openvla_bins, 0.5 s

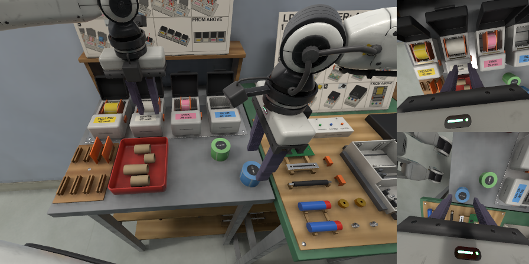R 132 63 409, 0 66 75, -7 -75 66, 66. L -138 -65 511, 0 62 78, 100 -5 4, 31. Base. Head 12 49. Camera 427, 0 -66 -75

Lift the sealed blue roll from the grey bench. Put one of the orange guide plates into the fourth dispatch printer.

128 128 128 128 128 128 132 58 167 95 136 128 128 31 128 128 128 128 128
